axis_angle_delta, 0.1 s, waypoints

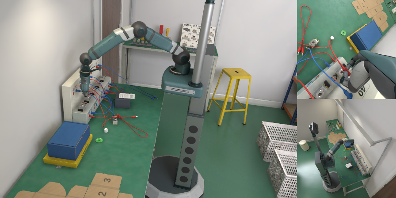R 607 263 1013, 20 -55 -81, -13 81 -58, 0, tips 19 36 105, 19 56 107, 6 45 62. Base. Camera -44 1718 1824, 15 -87 -47, -97 -21 8

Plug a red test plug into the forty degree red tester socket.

position: 2.0 0.4 -1.0; rotation: 0.13 -0.58 0.81 4.2; thumb: 0.4 2.5 -1.6; index: 0.6 -2.4 -2.1; middle: 0.0 0.0 0.0
base: 0.0 0.0 0.0
